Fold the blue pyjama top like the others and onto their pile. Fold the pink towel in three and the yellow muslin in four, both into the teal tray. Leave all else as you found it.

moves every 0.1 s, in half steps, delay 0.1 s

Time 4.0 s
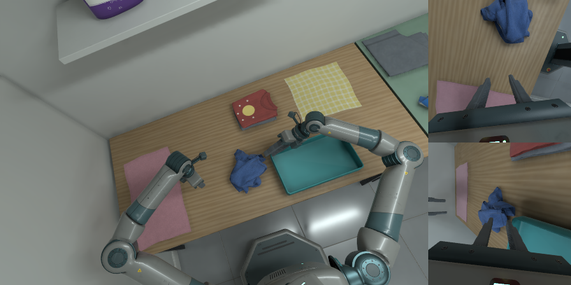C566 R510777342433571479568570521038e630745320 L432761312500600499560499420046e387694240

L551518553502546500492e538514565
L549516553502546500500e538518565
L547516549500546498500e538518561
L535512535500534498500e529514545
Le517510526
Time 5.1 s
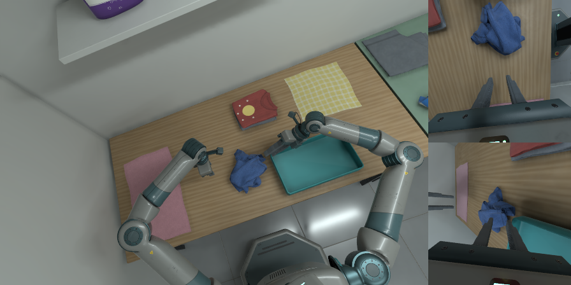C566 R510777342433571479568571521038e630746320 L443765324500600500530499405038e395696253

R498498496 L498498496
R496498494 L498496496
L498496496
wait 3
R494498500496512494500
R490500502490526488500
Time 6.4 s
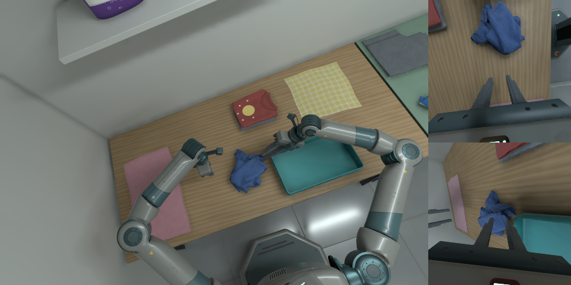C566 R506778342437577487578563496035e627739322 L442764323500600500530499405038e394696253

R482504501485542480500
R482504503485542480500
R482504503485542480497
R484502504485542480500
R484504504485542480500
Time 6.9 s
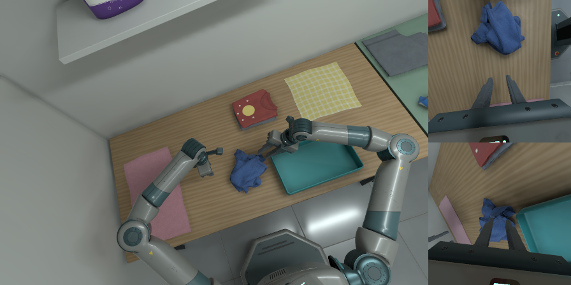C566 R502779344446584496580549466032e619731325 L442764323500600500530499405038e394696253

R482502503485542480500
R482504501485542480500
R482502501485544480500
R482504503485544480497
R482504503485542480500e436464510
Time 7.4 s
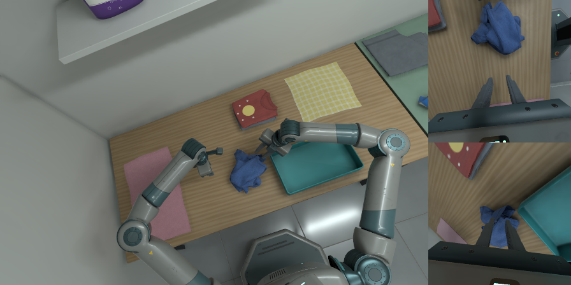C566 R499780344458591499572533439032e609725327 L442764323500600500530499405038e394696253

R484504504485542480500
R484504504485542480500
R482502501485542480500
R482504501485542480500
R482502503485542480497 L500498498
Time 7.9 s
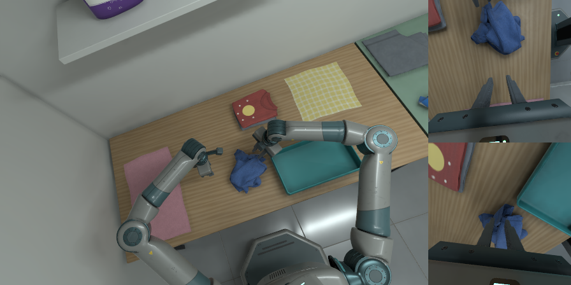C566 R495781345471596499554515417029e597719329 L442764323500600500530499405038e394696253

R484504504485542480500
R484502502485540482500
R488502502488530486500
R494500500
hold
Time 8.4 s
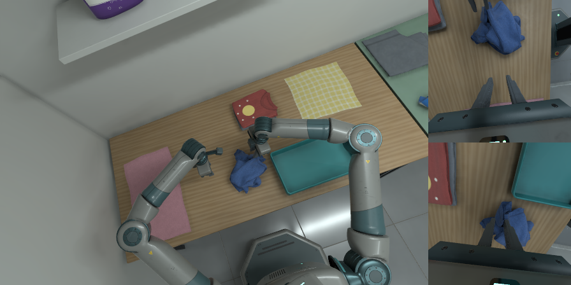C566 R492782346483598495532501405026e586716329 L442764323500600500530499405038e394696253

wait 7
R502498498
hold
hold
R502506496
R500516492
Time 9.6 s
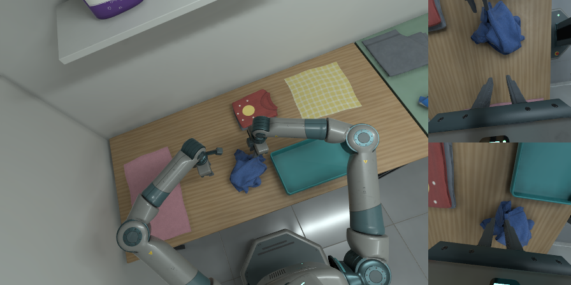C566 R492782346484598495530500405026e586716329 L442764323501600500530499405038e394696253

R498522492
R496524494
R496524498
R496524500
R496520502
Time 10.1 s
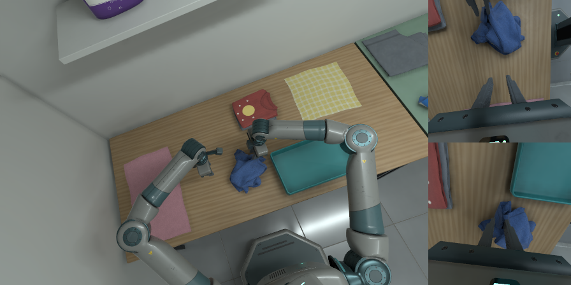C566 R491787346484599495530500405026e586719330 L442764323501600500530499405038e394696253

R496518504
R496516504
R496514504
hold
R500504502
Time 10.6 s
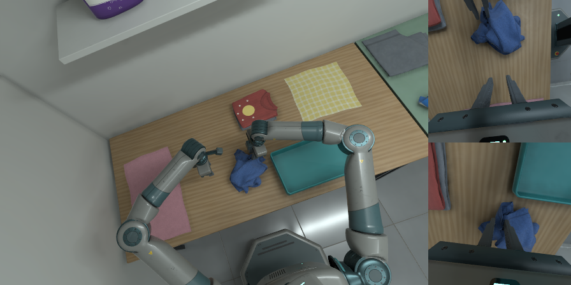C566 R490791347484598494530500405026e584721330 L442764323501600500530499405038e394696253

hold
hold
hold
R502500494500500500489
R504502490500500500474
R504502488
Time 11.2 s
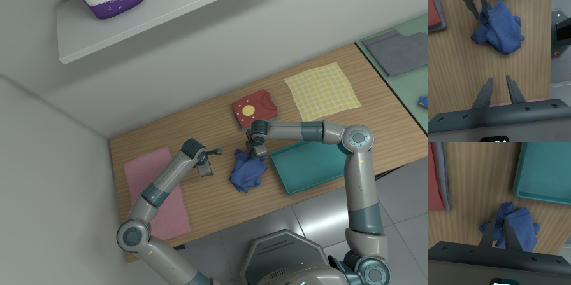C566 R490791347484598494530500405003e585721331 L442764323501600500530499405038e394696253

R504500488
hold
hold
hold
hold
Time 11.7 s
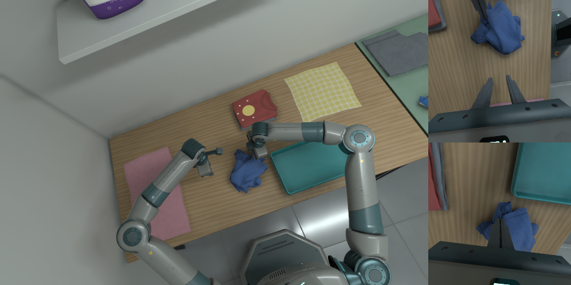C566 R491792345484598494530500405002e585721330 L442764323501600500530499405038e394696253

hold
R500482510496512508500e510496498
R499468524490524516500
R501458534485532522500
R501460536483536524500
R503466534481534523500
R503472534479532521500
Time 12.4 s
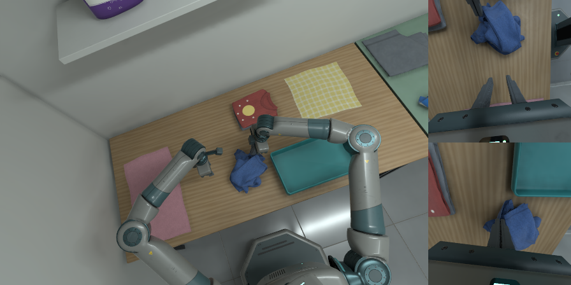C566 R491786350472595491514495401002e592722330 L442764323501600500530499405038e394696252

R503476532477532519500
R505478532478530517500
R505482530476530517500
R507482528476530517500
R507484528476530517500
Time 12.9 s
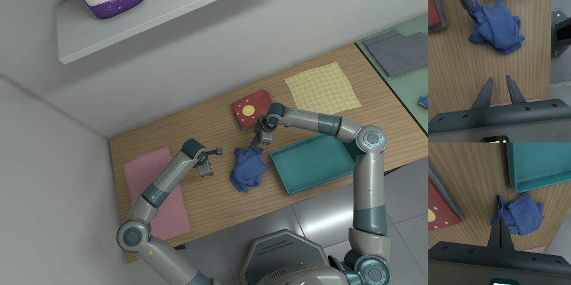C566 R491782357457589484495480402002e598726330 L442764323501600500530500405038e394696252

R509486528478530517500
R511488526478530517500
R511488524478532517500
R513492522476532517500
R513494520478528517500
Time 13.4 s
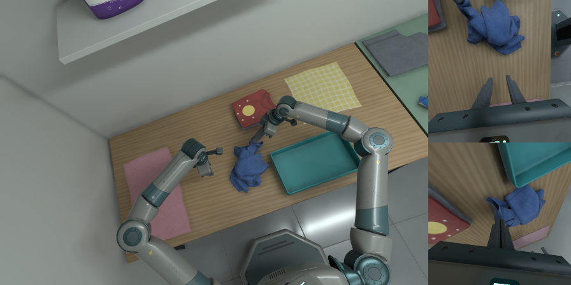C566 R493779362443580481478463410002e604732330 L442764323501600500530499405038e394696252

R512496514484520514500
R506496506490512508500
hold
hold
R500498498
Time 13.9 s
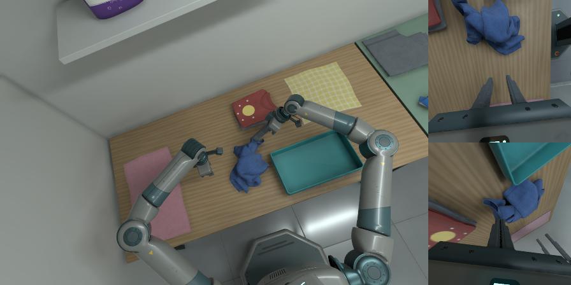C566 R495779365436574480471453417002e608735329 L442764323500600500530499405038e394696252

hold
L506500500500500500503
L532504511502500496500
L563508524502500494500
L587514534504500490500
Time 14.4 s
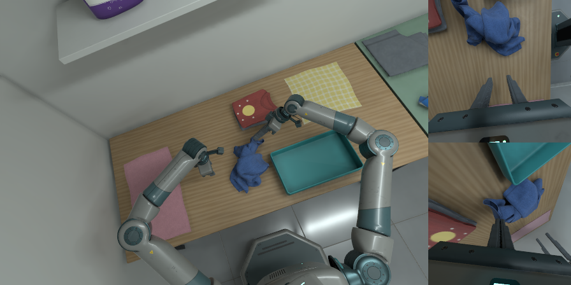C566 R495779365436574480471453417002e608735329 L446765325502600500530500405041e396697255

L597516539504500488500e547512553
L597518537504500488500
L593520535504500488504
L587522534504500488500
L579522532506500488500
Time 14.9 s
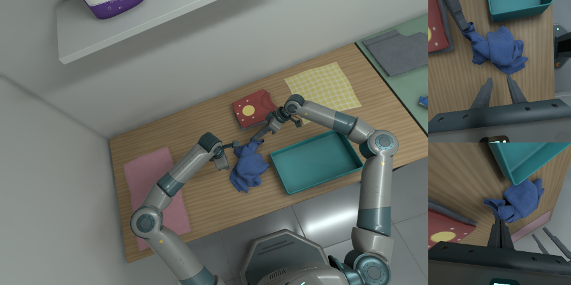C566 R495779365436574480471453417002e608735329 L465769332509600502530499405045e405699264

L557516522e525514529
hold
hold
L504498498
hold
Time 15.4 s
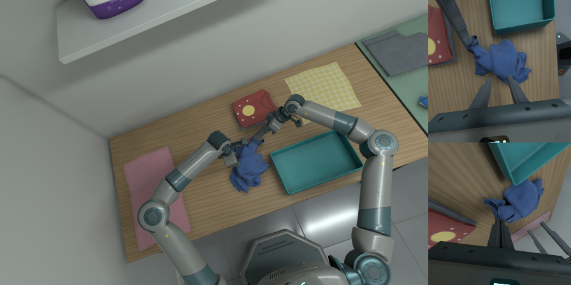C566 R495779365436574480471453417002e608735329 L472771335513599504530500405045e408700268

hold
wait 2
L518508505500500496500
L538520513502500492500
L555530520502500490500
L563534522504500488503
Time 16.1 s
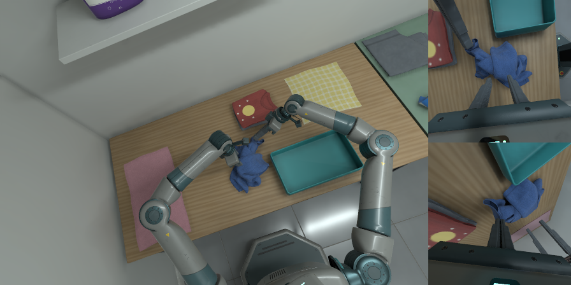C566 R495779365436574480471453417002e608735329 L477774337516599505530500405045e409703270

L565532522504500488500e529528533
L563532522504500488500e529528531
L563532522504500488500e531528531
L559530522504500490500
L544522515502500492500
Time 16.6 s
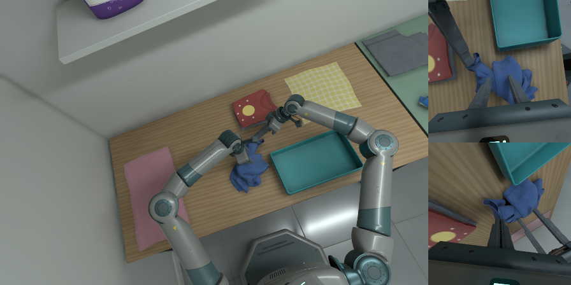C566 R495779365436574480471453417002e608735329 L489780342523597507530500405048e415707276

L526512507
hold
hold
hold
hold
L512504504
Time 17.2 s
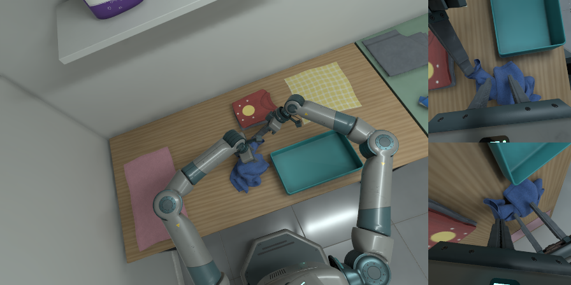C566 R495779365436574480471453417002e608735329 L493782343525597507530499405048e416709277

L526510511
L534518513
L532524513
L528534511
L522542509
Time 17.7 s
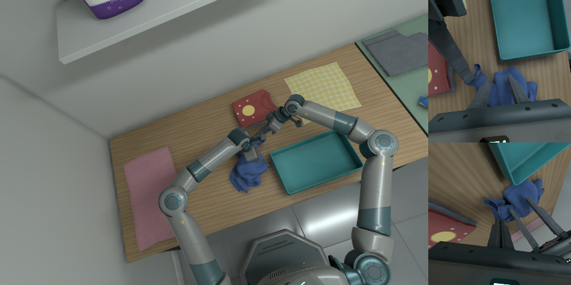C566 R495779365436574480471453417002e608735329 L498786346525597507530499405048e421712281

L516548506e516528516
L512550504e514530516
L508546504e510526512
L506540502
L504534500
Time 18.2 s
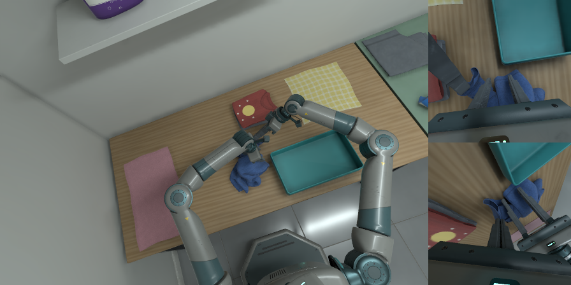C566 R495779365436574480471453417002e608735329 L501796347525597507530499405048e424717283

L502530498
L500524498
L500520498
hold
hold
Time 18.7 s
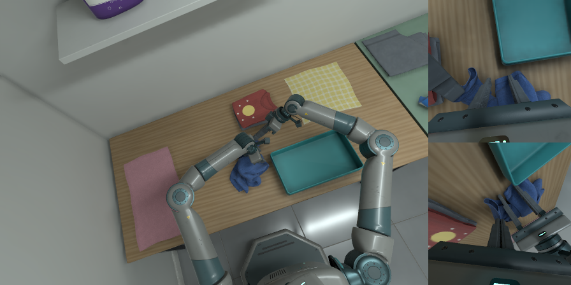C566 R495779365436574480471453417002e608735329 L501801347525597507530499405048e424719284

hold
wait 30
L498504498502500500493
hold
L498504498502500500492
hold
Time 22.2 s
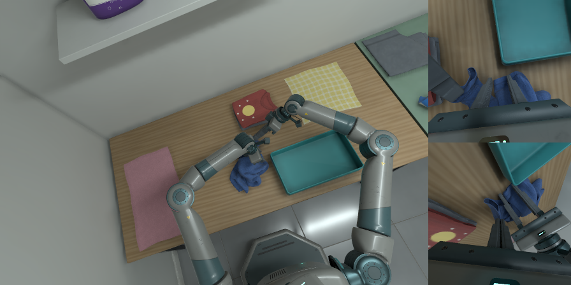C566 R495779365436574480471453417002e608735329 L501801347525596507530499405040e424720284

L498504498502500500493
hold
hold
hold
L498504498500500500493
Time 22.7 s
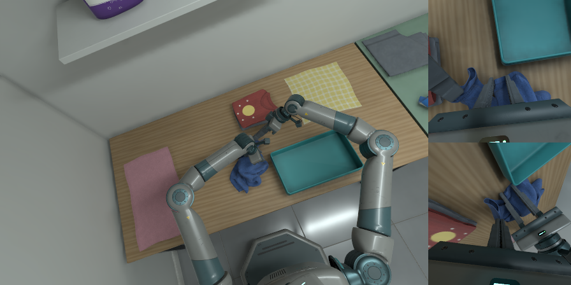C566 R495779365436574480471453417002e608735329 L501801347525596508530500405033e424720284

hold
hold
hold
L498502498502500502492
hold
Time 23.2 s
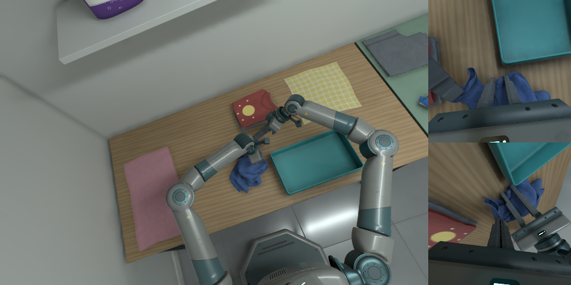C566 R495779365436574480471453417002e608735329 L501801347525596507530499405019e424720284

hold
hold
hold
L498502500500500500493
hold
hold
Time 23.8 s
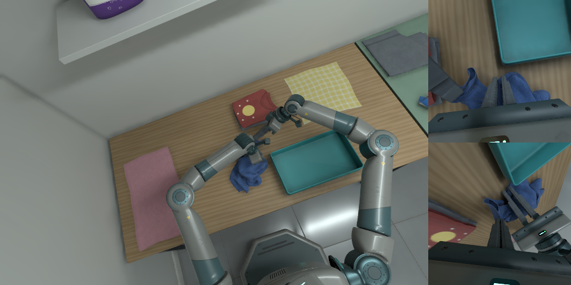C566 R495779365436574480471453417002e608735329 L501801347525597508530500405012e424720284

hold
L498502498500500500494
L498502498500500500494
hold
hold
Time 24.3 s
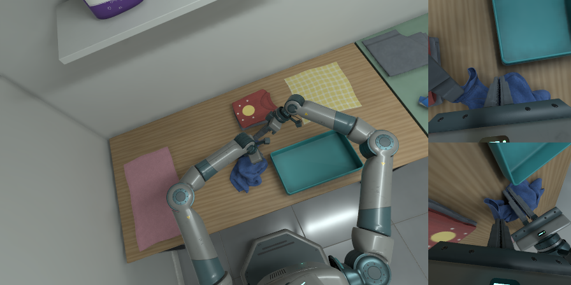C566 R495779365436574480471453417002e608735329 L501801347525597507530499405005e424720284

hold
L498502498502500500490
hold
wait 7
L498490496
L498476494
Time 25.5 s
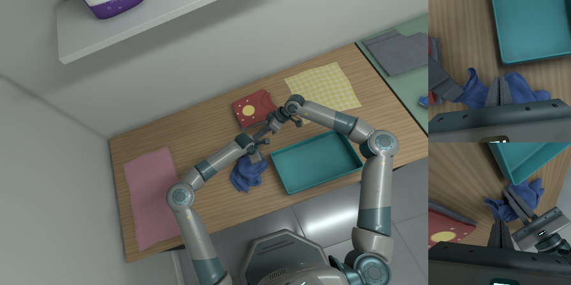C566 R495779365436574480471453417002e608735329 L501801347525596508530500405004e424719284

L496462490
L494450486e494474490
L491440480e490466486
L485432476e485464482
L479424469e477460475
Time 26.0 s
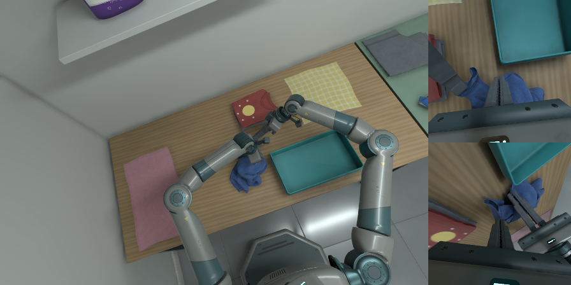C566 R495779365436574480471453417002e608735329 L500793345525596508530500405004e422714281

L473422465e473460471
L479442471e479470477
L487466482
L494486490498500500500
hold
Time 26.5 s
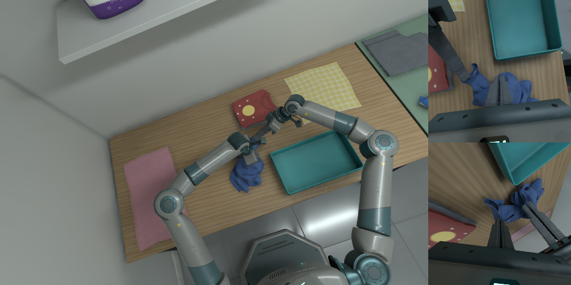C566 R495779365436574480471453417002e608735329 L497781341525596508530500405004e418707277

hold
hold
hold
R494488496494510498500 L490486484502500498500
R488478494486520496500 L481476469504500496500
R482470491482528493500 L471466459506500494500
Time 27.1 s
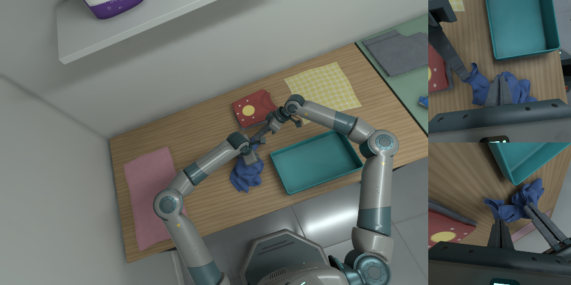C566 R495779365436574481469451418002e608734329 L496780340525596508530500405004e415707276

R480466489480532493500 L467462453506500494500
R480466491480534493500 L467462453504500494500
R482466493480534493500 L467464455504500494500
R482466493478534493500 L467464457504500494500e453486457
R482468491478534493500e484460498 L467466457504500494500
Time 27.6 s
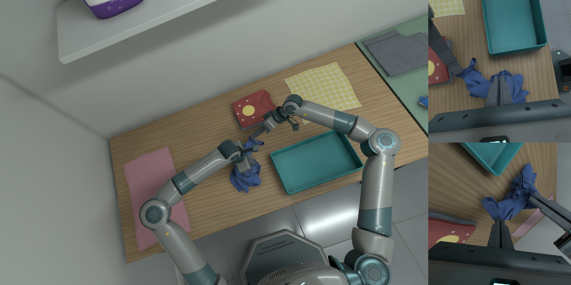C566 R491772364435574485450443435002e607728328 L490773331529595512530503405004e404704267

R482468491478534493500e486460496 L467464459506500496500
R484468492480534493500e484464498 L465466461506500496500
R484470492480534491500e484464496 L465466463506500496500
R484470492478534493500 L465468465504500494500
R484472494478534493500 L463468467504500494500
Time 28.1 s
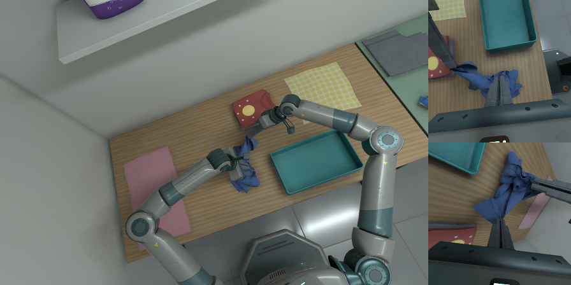C566 R488766363435576489435438457002e605719327 L483767324532593516531505405004e395701257

R484470494478534493500 L463470471504500494500
R484472494480532493500 L463470473506500494500
R484472492480532493500 L463470475
R486472492480534493500 L461472477506500496500
R486474492478534493500 L461474479506500496500
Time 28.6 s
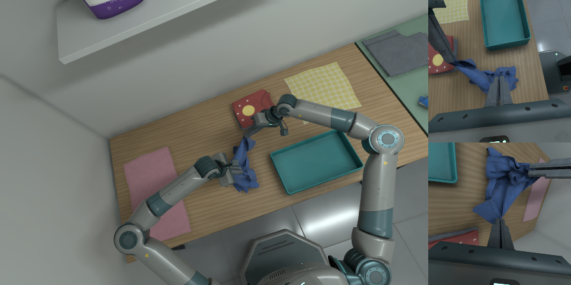C566 R485761362437577492425436483002e602713326 L475761319536591519531507405004e387702248

R488474492478534495500 L459474481506498494500
R488476492478534495500 L458474483506498496500e467506457
R488476488478534497500 L458474485506500496500e471506459
R488476484478534499500 L458474487506500496500e473506459
R491476480476534499500 L458476487508500496500
